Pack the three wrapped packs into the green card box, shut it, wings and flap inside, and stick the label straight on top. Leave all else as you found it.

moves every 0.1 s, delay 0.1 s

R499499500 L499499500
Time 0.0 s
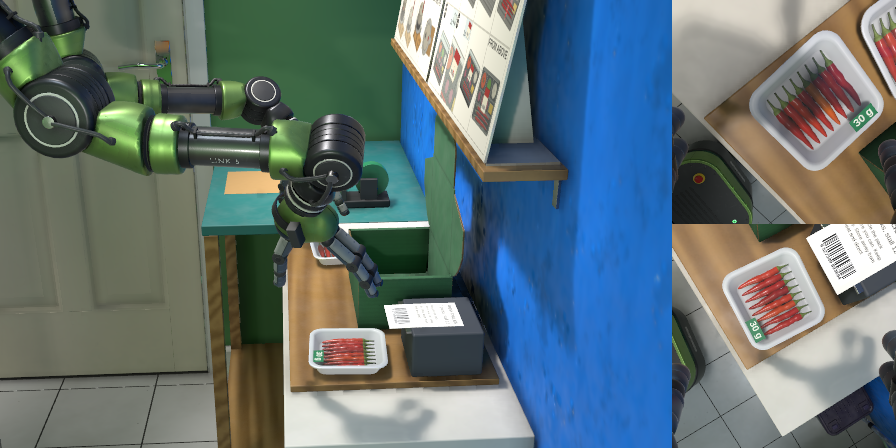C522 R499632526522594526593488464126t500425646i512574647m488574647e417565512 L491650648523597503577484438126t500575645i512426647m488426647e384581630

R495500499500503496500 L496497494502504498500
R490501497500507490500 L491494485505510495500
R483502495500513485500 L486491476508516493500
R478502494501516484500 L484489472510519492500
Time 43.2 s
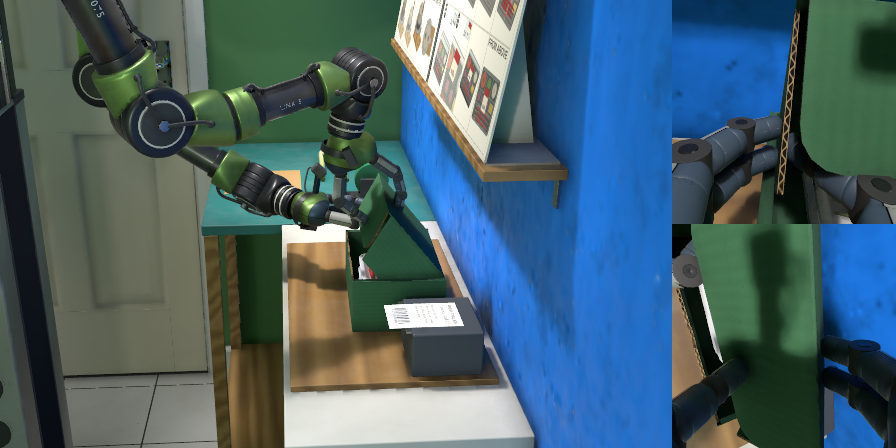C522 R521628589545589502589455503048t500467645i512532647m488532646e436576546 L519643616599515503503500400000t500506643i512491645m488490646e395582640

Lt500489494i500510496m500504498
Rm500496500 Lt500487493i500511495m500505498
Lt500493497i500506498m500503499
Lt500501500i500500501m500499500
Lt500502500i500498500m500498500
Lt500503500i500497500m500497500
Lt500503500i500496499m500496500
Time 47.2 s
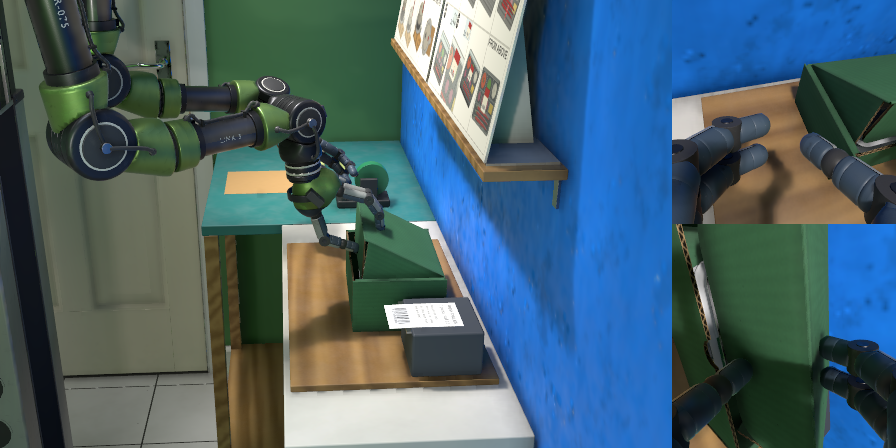C522 R514640589570571503571430503044t500470645i512531647m488531646e418582537 L506632641578556472469496405021t500520645i512482647m488482646e392582637

R495502499499500523500
R494505499499500521500t500504500i500495500m500496500
R492510499499500518500t500504499
R491515499499500513500t500497500i500501500m500501501
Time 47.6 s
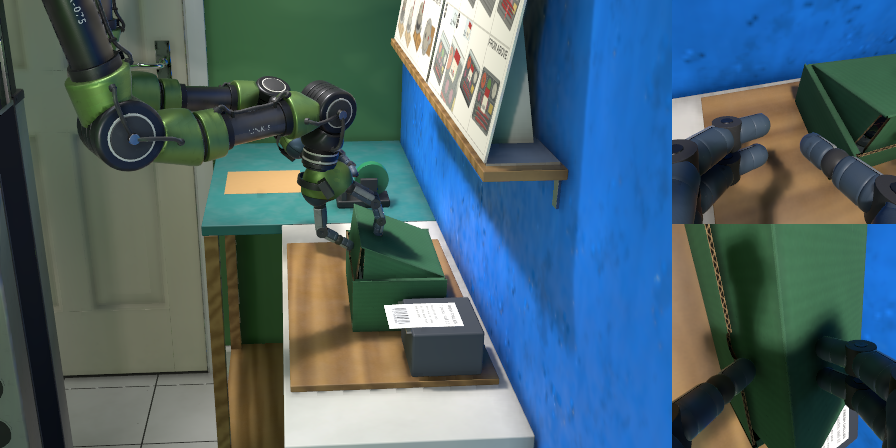C522 R513641589550587502587450504039t500472645i512529646m488529646e427579542 L506633641578556472469496405021t500520645i512482647m488482646e392582637

R492520499i500501500
R493523499500500502500m500502501
R495523499500500497500t500498501
R497519499500500494500
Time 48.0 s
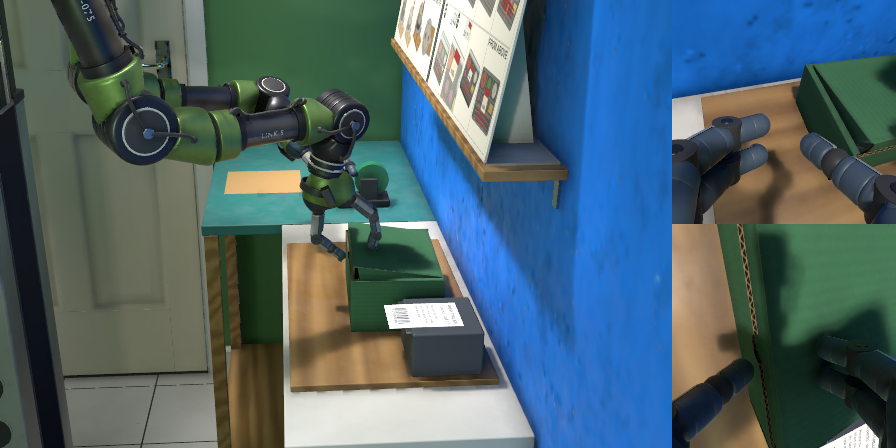C522 R510647589540592502592460504043t500470645i512530647m488530646e430578544 L506633641578556472469496405021t500520645i512482647m488482646e392582636

R498513499
R499506500501500497500
Rm500499500
hold
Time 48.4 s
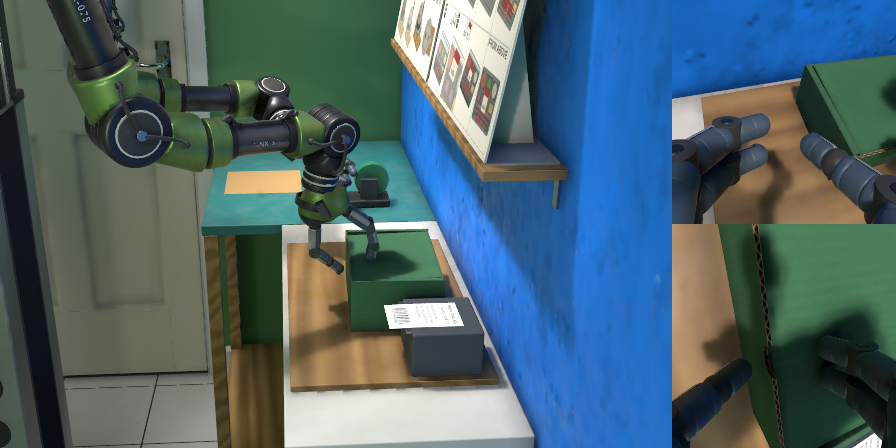C522 R510651589545589502589455504045t500469646i512531647m488531647e428579543 L506632641578556472469496405021t500520645i512482647m488482646e392582637

Ri500498500m500498500
Rm500497500
R496495499500500497500 L510499495501503502500t500508500i500491500m500491500
R490484499500499492500i500498500m500497500 L530498485502509506500t500517500i500483500m500483500
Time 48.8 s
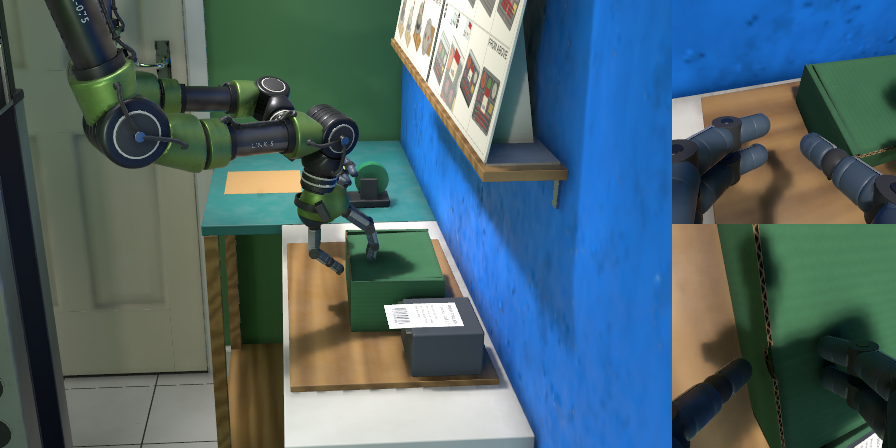C522 R510651589546589502589454504045t500469646i512531647m488531647e428579543 L506633641578556472469496405021t500520645i512482647m488482646e392582637

R484475492501499486500 L549497477502514509500t500524500i500476500m500476500
R480473481501499482500m500500499 L559497472503517511500t500527500i500473500m500473500
R478481464501499480500i500501500m500501500 L551497475503515510500t500527500i500472500m500472500
R479490450501499480500m500501500 L531497483t500526500i500471499m500476500
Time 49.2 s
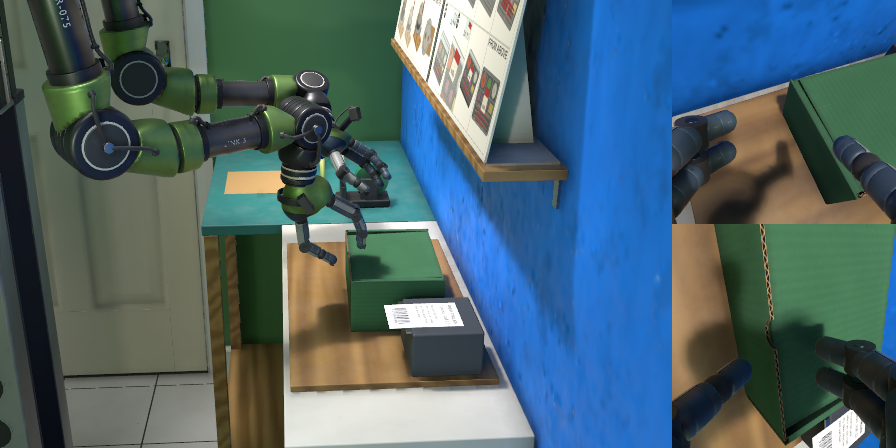C522 R505644585559581503581441504043t500469646i512529647m488529646e418582537 L522633634567564463456494411075t500547646i512455647m488455647e408582643

R483500441501499480500 Lt500524499i500477499m500475499
R488506437501500480500 Lt500516499i500484499
R498513438501500480500
R510518441501500480500
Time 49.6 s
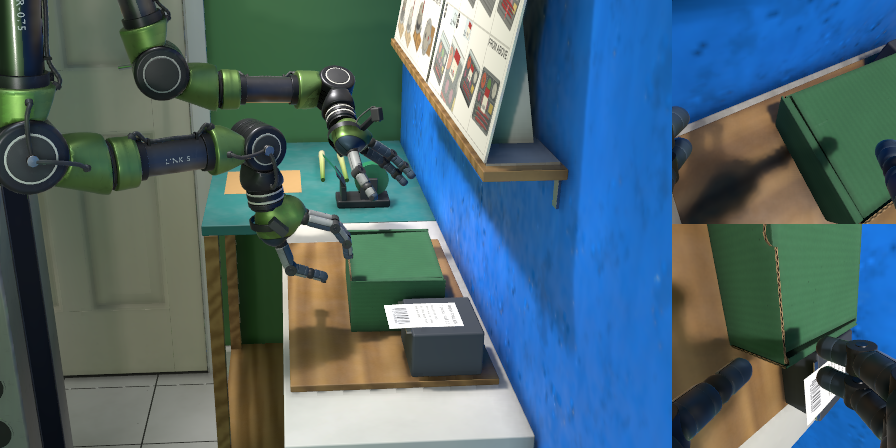C522 R501644566575565505565424504043t500469646i512530647m488530647e397582524 L527632631562567460451494413126t500574645i512427647m488427646e419580645

R520524443501500481500
R525527445501500481500
R522523455500500485500
R513514472500500490500
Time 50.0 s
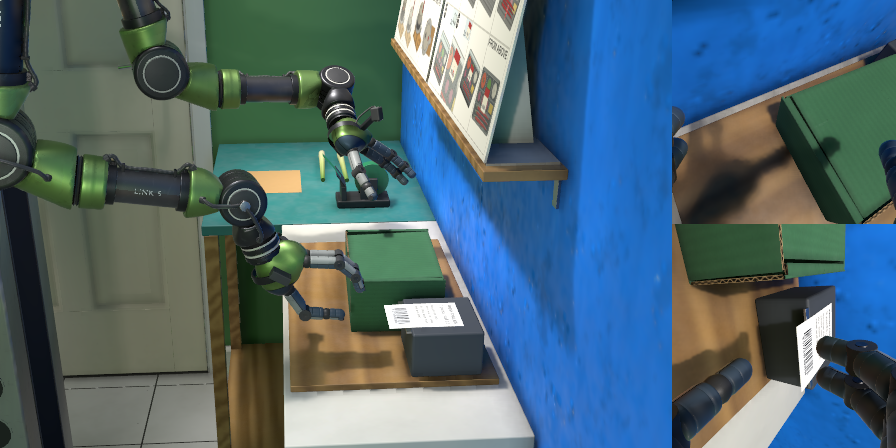C522 R507652547588548507548412503043t500469646i512530647m488530647e388580524 L527632631562567460451494413126t500575645i512426647m488426646e419580646

hold
hold
R499499499
hold
